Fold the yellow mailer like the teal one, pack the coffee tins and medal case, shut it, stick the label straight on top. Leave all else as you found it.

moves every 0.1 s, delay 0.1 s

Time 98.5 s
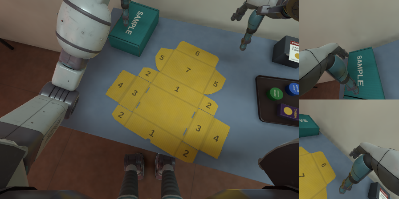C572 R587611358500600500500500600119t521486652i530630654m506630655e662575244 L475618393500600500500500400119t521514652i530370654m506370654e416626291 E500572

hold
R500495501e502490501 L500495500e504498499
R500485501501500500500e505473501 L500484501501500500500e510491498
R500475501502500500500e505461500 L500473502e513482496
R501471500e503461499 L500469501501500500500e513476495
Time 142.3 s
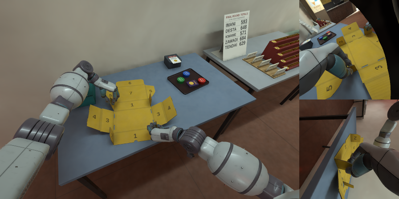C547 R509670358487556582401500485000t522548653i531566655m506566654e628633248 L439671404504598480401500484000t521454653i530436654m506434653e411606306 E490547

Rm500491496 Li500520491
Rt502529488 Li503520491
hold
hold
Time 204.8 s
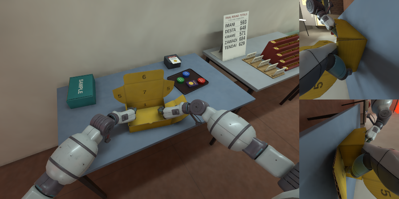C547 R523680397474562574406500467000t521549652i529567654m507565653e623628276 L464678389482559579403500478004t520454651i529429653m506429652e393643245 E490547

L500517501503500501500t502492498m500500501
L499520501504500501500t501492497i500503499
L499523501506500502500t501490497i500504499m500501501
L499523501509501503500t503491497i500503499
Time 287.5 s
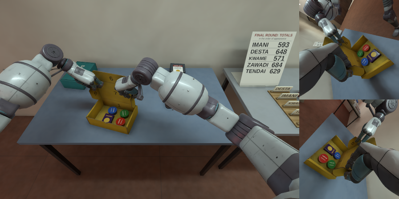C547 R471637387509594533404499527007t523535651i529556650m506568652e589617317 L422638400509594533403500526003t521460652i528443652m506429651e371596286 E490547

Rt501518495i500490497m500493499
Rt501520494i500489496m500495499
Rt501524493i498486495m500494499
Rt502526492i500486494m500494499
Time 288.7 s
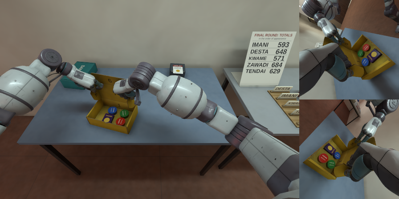C547 R470638384511590541404500527000t523537652i530555652m507554650e589619316 L422639397510590542403500525003t522461652i529443653m506431650e368599281 E490547

R492516479517499495500m500501500 L496518479517501495500
R494511488511499497500 L498513488511502497500
L501508497504502499500
Rm500499500
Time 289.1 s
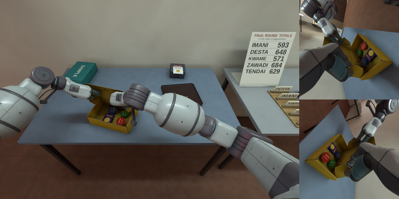C547 R468642378516580558404499527000t523537652i530555652m507555650e590625310 L421643391515580558403500525003t522461652i529443653m506431650e361606264 E490547

hold
L503505500
hold
hold
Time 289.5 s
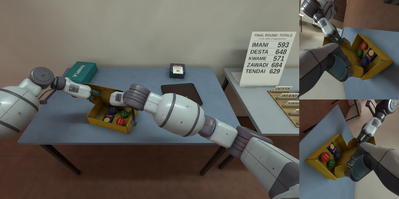C547 R468642378516580558404499527000t523537652i530555652m507554650e589625309 L420643391515580558403500525003t522461652i529443653m506431650e360606263 E490547

hold
R496512493508498497500 L500513493507501498500
R494521484515498495500 L497522484515501495500
R493526479518499494500e500520479 L495528480518501494500
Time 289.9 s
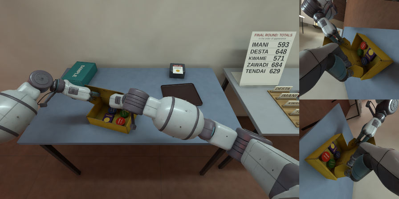C547 R467645376517575564404500527000t523537652i530555652m507554650e589626307 L420646388517575564403500525003t522461652i529443653m506431650e360607259 E490547

R494523482519499494500 L494525484520501495500t503473491i499518491
R495526485519499494500i498483491 L494528487519501496500
R497527487518499494500t501520495i498487494 L495528489518501496500
R498518492511499496500t500507498i499496498 L497520493511501497500
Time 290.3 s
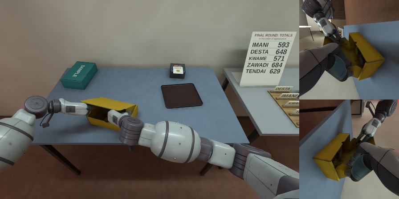C547 R466654369523553582404500527000t523537652i530555652m507555650e589635297 L417655382522553582403501526002t522460652i530443653m506431650e361618240 E490547

R498507498504499498500t500499500i500500499m500499500
Ri500501500m500500499 L501502501501500501500
R499503500t500501499i501506502m500501500
Rt500502499i500505501m500502500
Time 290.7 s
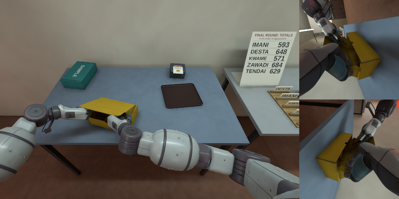C547 R466656368524547585404500527001t522533653i530553651m507555650e589637293 L417658381523547585403501526002t522459652i530443653m506431650e364623234 E490547

Rt501500499i500506501m500504501 Lt504476492i498520490
Rt501498500i501513502m500511502
Rt500499500i501519502m500516503
Ri500519502m499516503
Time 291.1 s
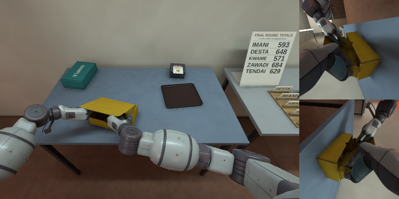C547 R465656368524547585404501526010t522530653i530559653m507562651e589637293 L417658381523547585403501526002t522460652i529443653m506431650e364623234 E490547

Rt499501500i500514501m499511502
Rm499506501
R500499498t499502501
R496492486
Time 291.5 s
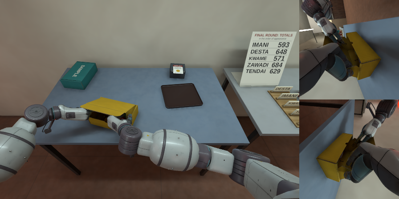C547 R465656368524547585404501526026t522530653i530576654m506576654e589637293 L417658381523547585403501526002t522460652i529443653m506431650e364623234 E490547

R492485472t499503500
R490481465t500502500e491507494
R494482466e493506494
R515488473e514501490
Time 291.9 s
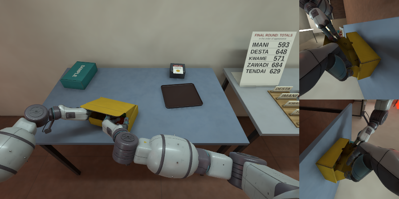C547 R462650356523547585403501526024t521532653i530576654m506577654e587640291 L417658381523547585403501526002t522460652i529443653m506431650e364623234 E490547

R538495481497500501500t500501500e538493487
R550496486491501503500t500502499e549485490
R548491488485501504500t500502499 Lt506476491i499520489
R537477491482501505500t500503500
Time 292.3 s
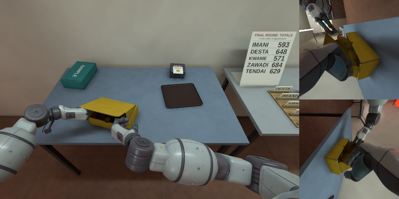C547 R478647347522555581403500526023t521534653i530576654m506577654e599637286 L417658381523547585403501526002t522460652i529443653m506431650e363623234 E490547

R523463494481501505500t500503500
R503456501481501505500
R486458509481501504500t500503500e473487540
R471469518481501504500e459491542
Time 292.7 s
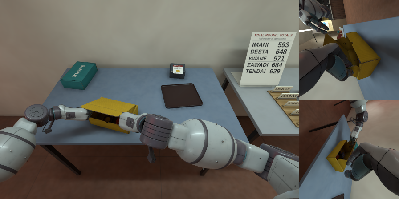C547 R484632345517576563403500526020t521537653i530576654m506577654e608628293 L417658382523547585403501526001t522459652i529442653m506431650e364623235 E490547

R461480525481501505500
R457489528481501506500t500501500
R457493529482501506500 Lt505477492i499522488
R458499527482500505500
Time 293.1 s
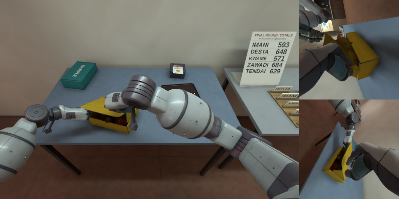C547 R468625354511592539404500527018t521539653i530576654m506577654e589626308 L417658381523547585403501526001t522459652i529442653m506431650e364623234 E490547

R457504525483500505500
R456510521488501504500
R458515515494501503500
R474511508
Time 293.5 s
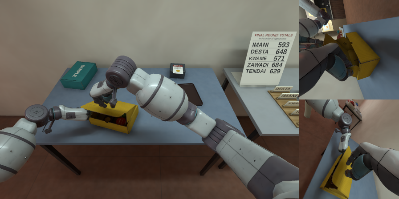C547 R448628363506598517404501527018t521539653i530576654m506577654e568624316 L417658381523547585403501526001t522459652i529442653m506431650e364623234 E490547

R492505503
hold
R501501500
R500502499
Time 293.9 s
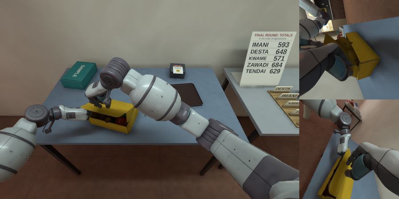C547 R444630364505598517404500528018t521539653i530576654m506577654e563625317 L417658381523547585403501526001t522459652i529442653m506431650e364623234 E490547

R499509497
R500516496 Lt504483495i499517491
R501512497500501500500 Lt502494498i500506497
R500504499 Lt500501500i499500500
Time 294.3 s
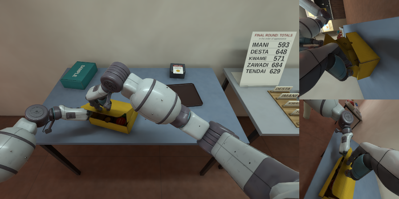C547 R444634363505598517404500528018t521539653i530576654m506577654e564626315 L417658381523547585403501526002t522459652i530442653m506431650e364623235 E490547

Li499499500m500499500
Lt500501500m500498500
Li500499500
Ri499501501 Lt500502500i500497500m500496501
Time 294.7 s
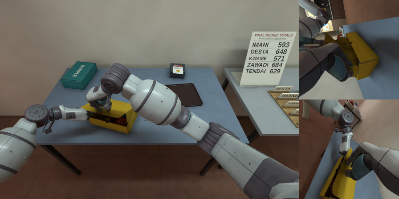C547 R444634363505598517404500529017t521539653i530576654m506577654e564627314 L417659381523547585403501526005t522461652i529440653m506430650e364623234 E490547

Lt500503499i500497499m500497500
Ri500502501 Lt500503500m500499500
Lt500501500i501495500m500499501
L499499498t500499501i501491502m500498503
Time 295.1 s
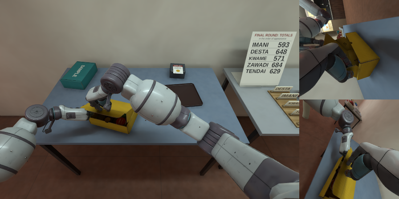C547 R444634363505598517404500528018t521539653i529576655m506577654e564627314 L417658381523547585404500526011t522464652i529437652m506427650e364623235 E490547

L496492485t500497501i501488502m500497503
L492485472i500490501m500497502e482486473
R500500499 L489481465m500498501e478482468
L487482468t500501500i500496500m500497501e481483470
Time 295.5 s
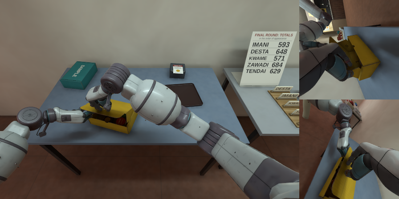C547 R444634363505598517404500528018t521539653i530577655m506577654e564627314 L414654373523547585403500526016t522462653i530425654m506424654e360620228 E490547

L474489485t500505500i500494500m500494500e488488484
L460495504499500500500t500508500i500491500m500491500e494492501
Ri500499499 L454498515495499501500t500510500i500489500m500489500e493488514
R500502501 L456497519490498503500t500511500i500488500m500489500
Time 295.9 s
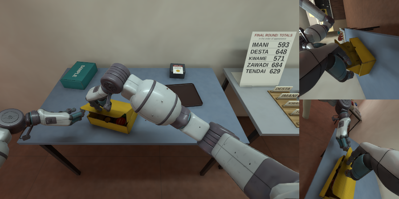C547 R444634363505598517404500528018t521539653i530578655m506577654e564627314 L401650369523548585403500526029t521467653i530417654m506417654e354614221 E490547

R499505498 L466494528487497505500t500512500i500488500m500489500
R499509494 L479494537485496506500t500512500i500489500m500489500
R499510494 L495492545484496507500t500512500i500489500m500488500
R499509495 L508492548484495507500t500512500i500489500m500488500
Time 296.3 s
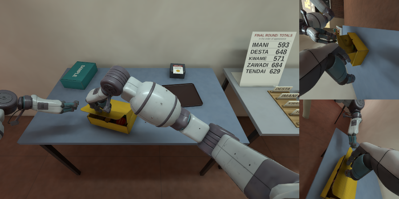C547 R443637361505598517404500529018t521539653i530577654m506577654e564628313 L388648382515565574402498522057t521481653i530403654m506403654e352608237 E490547

R499510495 L517493548484495506500t500512500i500489500m500489500
R499510495i500500501 L522496546484496506500t500512500i500489500m500489500
R499509495 L529498541484496507500t500511500i500489500m500489500e525484562
R499509495i500500501 L536502535485495507500t500511500i500489500m500489500e528484557
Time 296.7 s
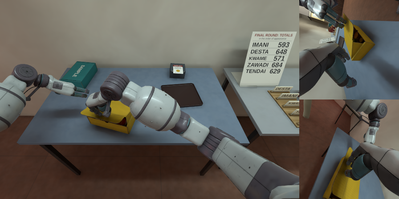C547 R443640359505598517404500529018t521539653i530577655m506577654e564630311 L395646401505582557402494517085t521495653i530389654m506389654e360602265 E490547

R499510495 L541506528485495506500t500511500i500490500m500489500
R499508496 L544507524485496506500t500509500i500493500m500491500
R499510496 L546510521485496506500i500494500
R499510496 L546511519485496506500i500497500
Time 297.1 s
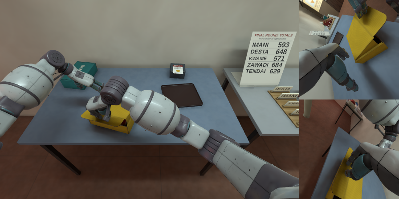C547 R442645357505598517404500529018t521539653i530577655m506577654e565631309 L413650413494593536401489513111t521508653i530377654m506376654e374597289 E490547

R499510496 L545514512485496506500
R499510496i501501499 L544518504485496507500
R499510497 L541522494485496506500
R499509497 L536522488486496505500
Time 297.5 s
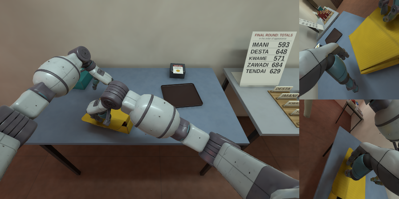C547 R442649356505598517404500529018t521539653i530577655m506577654e565633307 L432657415483598513402482510114t521509653i530375654m506375654e393593306 E490547

R499506498i500501500 L521514491491498504500
L507504497
hold
hold
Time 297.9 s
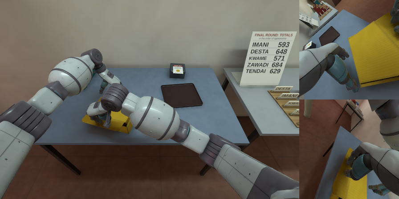C547 R441651355505598517404500529018t521539653i530577654m506577654e565634306 L439662412478598502403478510114t521509653i530375654m506375654e403593311 E490547

Ri500500501
hold
L501500500
hold
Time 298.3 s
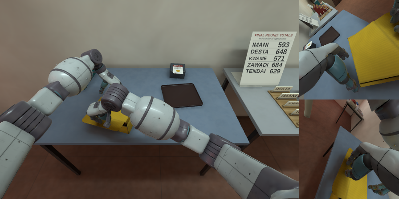C547 R441651355505598517404500529018t521539653i530577655m506577654e565634306 L439662412479598502403479510114t521509653i530375654m506375654e403593311 E490547

L500501500
hold
hold
Ri499500499
R500506499 L500504499e497500499
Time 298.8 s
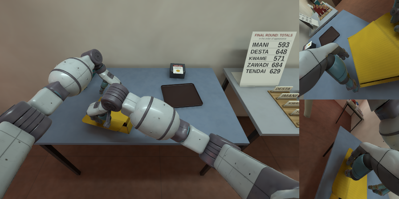C547 R441651355505598517404500529018t521539653i530577655m506577654e565634306 L439662412479598502403479510114t521509653i530375654m506375654e403593311 E490547

R499515496 L501513496500500499500e496504497
R499521494 L500517494e498508495
R499519495 L499512495
R499516496 L500504499
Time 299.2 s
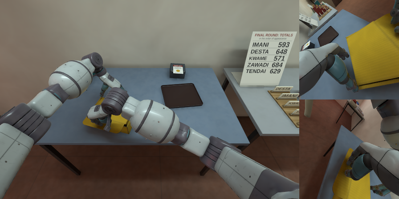C547 R441656354505598517404500529018t521539653i529577654m506577654e566636303 L440667410480598502403480510114t521509653i530375654m506375654e402595309 E490547

R499517496i501500501 L500504499
R499515497 L500503499
hold
Lt502498501
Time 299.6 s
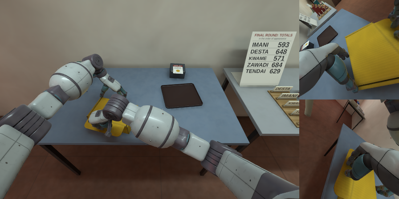C547 R441662353505598517404500529018t521539653i530576654m506577654e566638301 L440668410479598502403479510115t520511653i530375654m506375654e402596309 E490547

Ri500502500
hold
Lt503498501
Ri500502501
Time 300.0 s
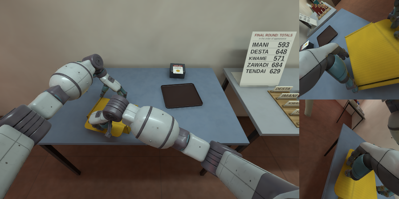C547 R440663352505598517404500529017t521539653i530576654m506577654e566638301 L440668410479598502403479510115t520510653i530375654m506375654e402596309 E490547

R498505496 L499503500
R496512488 Lt503497501
R495519483 L499504499t503497501
R495524484500499500500i501501500m500502501
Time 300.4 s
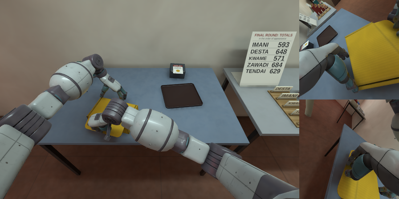C547 R439665349504598517404499529017t521539653i530577655m506575653e566639299 L440668410479598502403478510115t520510653i530375654m506375654e402596309 E490547

R497530489m500503503 Lt504497501
R499533496i500499499m500505503 L499503500t504496501
R500527500m500505503 Lt505496501
R501513504
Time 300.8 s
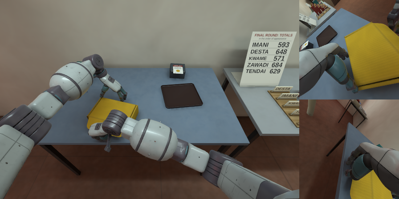C547 R438678344504598517404500528018t521539653i530577655m506577655e567643293 L440668410478598503403478510115t520511653i530375654m506375654e402596309 E490547

R502497509m500502501 Lt505495501
R504484515 Lt505495502
R505473520
R506467524m499500500
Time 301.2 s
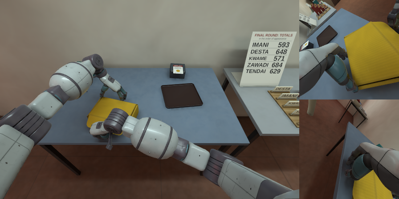C547 R439675348504598517404499527018t521539653i530577654m507578655e567642294 L440668410478598503403478510114t520510653i529375654m506375654e402596309 E490547

R507466525
R506469525m498500500 Lt505495501
R507476525
R507485526 Li501500500
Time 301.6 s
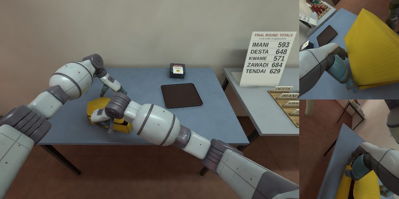C547 R442662357504598518404499527018t521539653i530577654m506578655e567637302 L439668410478598503403478510115t521510653i529375654m506375654e402595309 E490547

R506491522 Lt506494502i501500501
R504495513m499500499
R498494495m500500499
R492491474 Lt506492502
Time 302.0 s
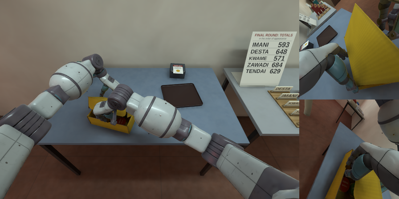C547 R444659363504598517404499527018t521539653i530577654m505578655e568634306 L439668410478598503403478510116t521511653i530374655m506375654e402595309 E490547

R490491469500501500500e499501499 Li501501500
R494495483e507488513 Li500501500
Rm500499500e513478523 Lt505492502
Re515474525
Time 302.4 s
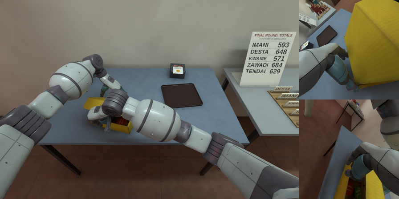C547 R441655354505598518404499528018t521539653i530577654m505578654e569633308 L439668410478598503403478510113t522509653i531375655m506375654e402595310 E490547

R501501502e514474524 Lt504493502
Re512473524
Re511472523 Lt502493502
Re509471522
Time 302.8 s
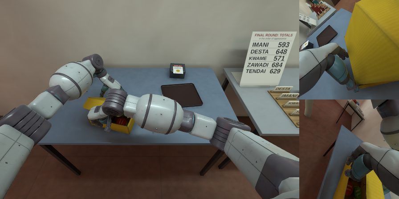C547 R441656354505598518404500528018t521539653i530577654m505577654e574621318 L439668410478598502403478510114t523510653i530375655m506375654e402595309 E490547

Re508471521
Re507471520 Lt502493502
R501500501e505470520
Re504469519 Lt502493502
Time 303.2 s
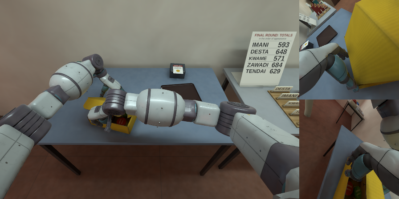C547 R441656354505598517404499528018t521539653i530577654m505577654e577609327 L439668410478598502403478510114t522509653i530375655m506375654e402595309 E490547

R500500501e502469518 Lt502493502
Re500469517
Re499469516
Re498468515 Lt502494502
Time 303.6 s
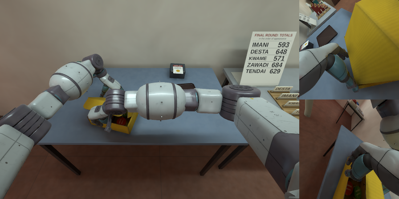C547 R441656354505598517404500528018t521539653i530577654m505577654e578595335 L439668410478598502403478510113t522509653i530375655m506375654e402595309 E490547

R500499501e497468515
Re496468514
Re494468513 Lt501494502
Re493467512
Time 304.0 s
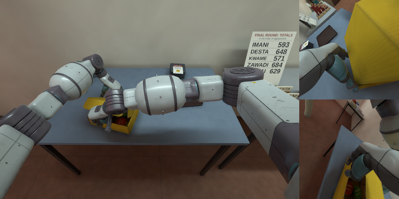C547 R441656354505598517404500528018t521539653i530577654m505577654e577582341 L439668410478598502403478510113t521509653i530375655m506375654e402596309 E490547

R498492494500502500500t500496500i500504500m501505500e494474509
R495479483499504501500t500492500i500508500m501508500e495485505
R494470480499508501500t500489500i500511500m500511500e496493503
R496469485499513502500t500488500i500511500m500511500e496499501
